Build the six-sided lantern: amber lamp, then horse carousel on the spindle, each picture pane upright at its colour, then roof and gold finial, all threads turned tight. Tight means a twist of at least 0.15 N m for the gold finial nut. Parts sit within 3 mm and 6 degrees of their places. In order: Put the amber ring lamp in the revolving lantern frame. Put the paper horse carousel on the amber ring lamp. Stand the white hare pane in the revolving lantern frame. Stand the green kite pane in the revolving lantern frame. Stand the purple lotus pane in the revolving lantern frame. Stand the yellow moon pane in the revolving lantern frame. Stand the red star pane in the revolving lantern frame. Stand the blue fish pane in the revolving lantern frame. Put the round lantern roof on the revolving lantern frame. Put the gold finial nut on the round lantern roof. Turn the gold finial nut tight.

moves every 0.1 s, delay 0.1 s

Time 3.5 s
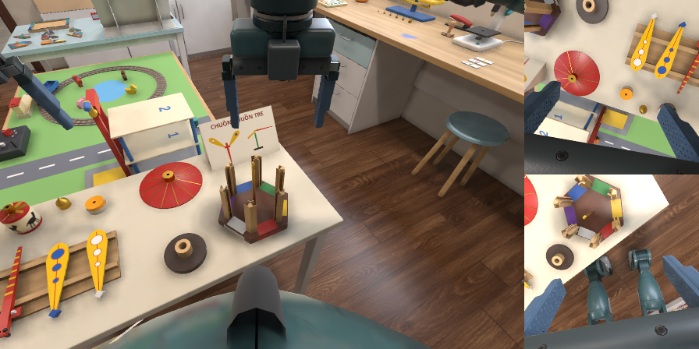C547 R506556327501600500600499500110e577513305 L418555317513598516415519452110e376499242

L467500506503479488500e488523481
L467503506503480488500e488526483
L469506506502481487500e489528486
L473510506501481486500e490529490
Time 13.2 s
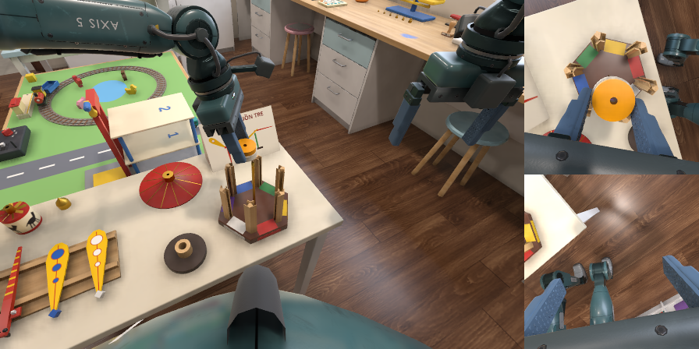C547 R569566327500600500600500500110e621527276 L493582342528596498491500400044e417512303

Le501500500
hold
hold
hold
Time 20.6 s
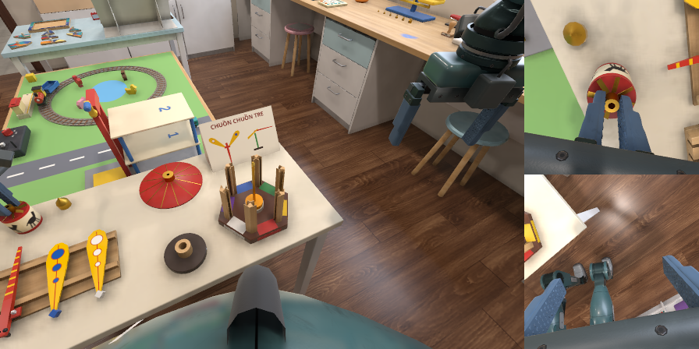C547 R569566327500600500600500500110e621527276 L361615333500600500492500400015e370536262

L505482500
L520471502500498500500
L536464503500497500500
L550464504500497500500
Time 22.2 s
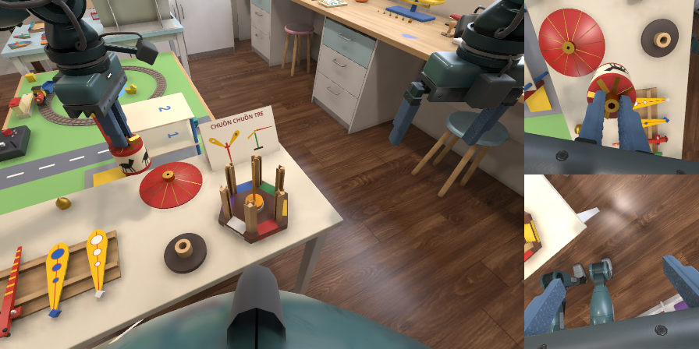C547 R569566327500600500600500500110e621527276 L443570337500600500508500400015e387515284

L566489505500496500500e545484529
L568494505500497499500e549488528
L566499504500497499500
L565501504500497499500
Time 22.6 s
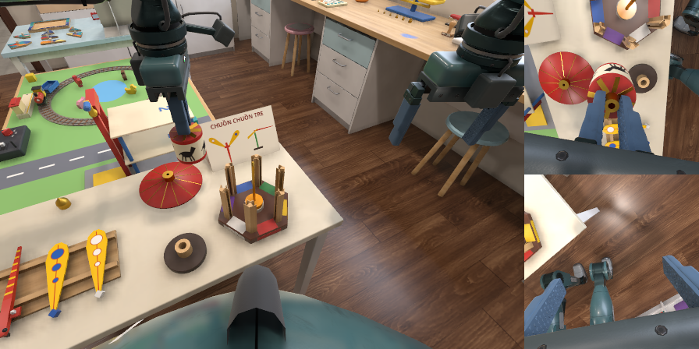C547 R569566327500600500600500500110e621527276 L471566339500600500513500401015e406508296

L561504504500497500500
L548508504
L533511502501498499500
L516509501
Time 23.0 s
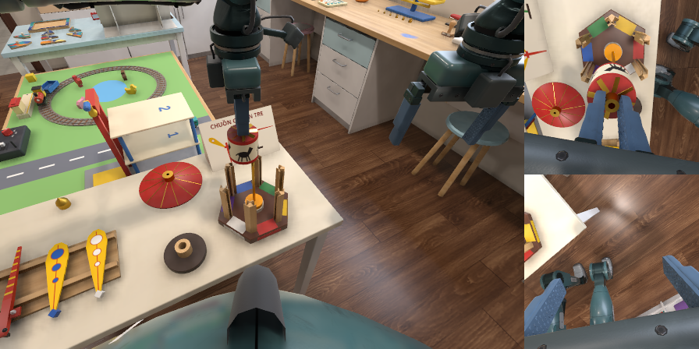C547 R569566327500600500600500500110e621527276 L494568340499600500517500401015e427508304

hold
L500500501500500500500
hold
hold
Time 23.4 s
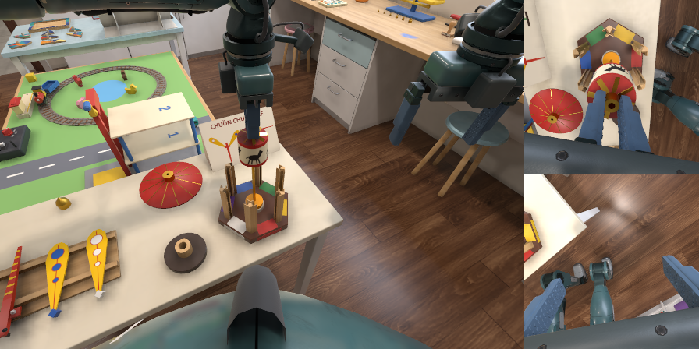C547 R569566327500600500600500500110e621527276 L496570341500600500518500402015e430509305

L499504500500500501500
L499508501
L500512501499500501500
L500514501
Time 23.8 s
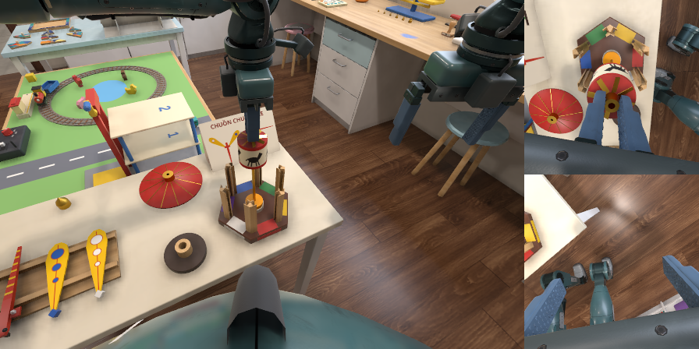C547 R569566327500600500600500500110e621527276 L496572341499600500518500402015e431510306

L499519500
L499526499e500508503
L500536500e502512505
L500543500
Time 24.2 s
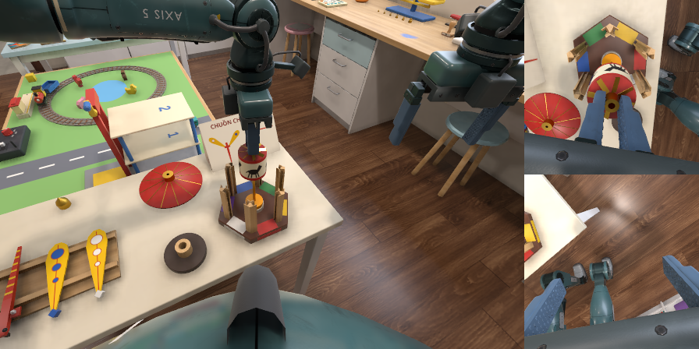C547 R569566327500600500600500500110e621527276 L496581341499600499518500402015e431513307

L500544499
L500541499
L500533500
L500524500
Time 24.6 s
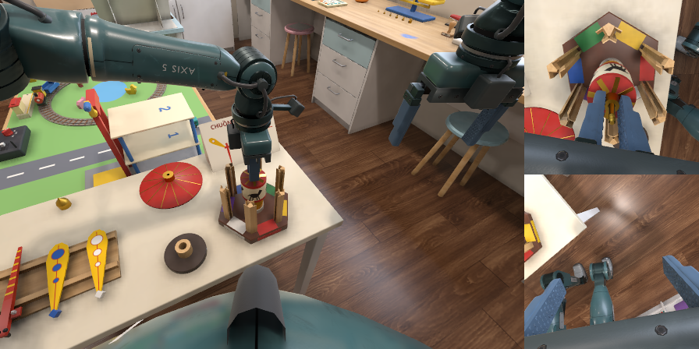C547 R569567327500600500600500500110e621527276 L496599341499600499518499402015e432521309

L500514500
L500508500
hold
hold
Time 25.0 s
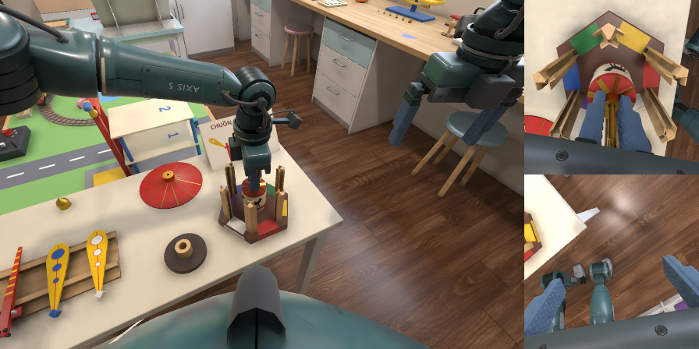C547 R569567327500600500600500500110e621527276 L496605341499600499518500402015e433525310

hold
L500501500500500500511
hold
hold
hold
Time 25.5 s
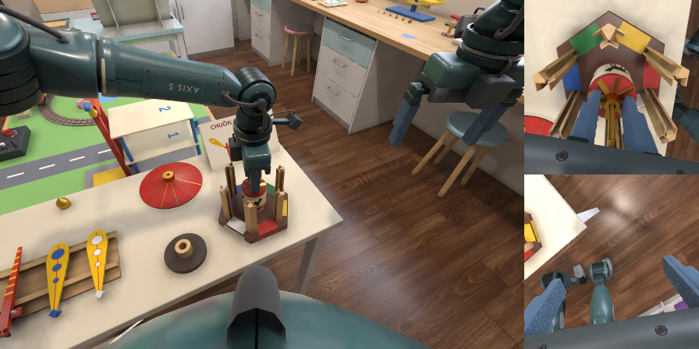C547 R569567327500600500600500500110e621527276 L496605341499600499518500402026e433526310

L500495500
L500487500
L500473500
L500457501
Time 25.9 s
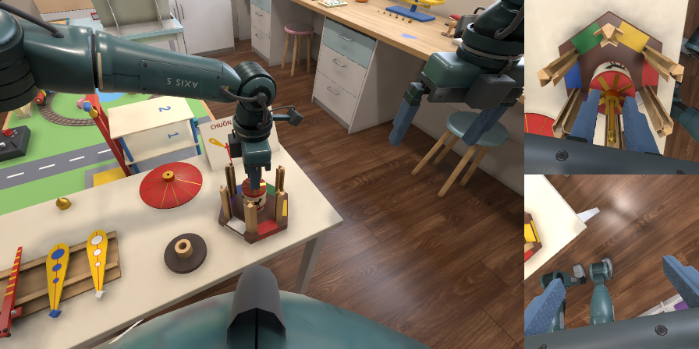C547 R569567327500600500600500500110e621527276 L496602341499600499518500402026e433524310

L493452498500497500500
L481459494500492500500
L465472488500486500500e467477484
L450483483500482500500
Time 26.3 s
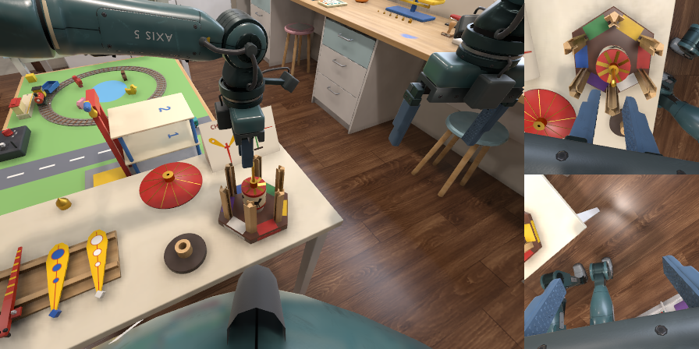C547 R569567327500600500600500500110e621527276 L491584339499600500525500403026e427515307

L441491479500480500500
L437495478499479500500
L436498477499478501500
L436501477500478501500e448501461
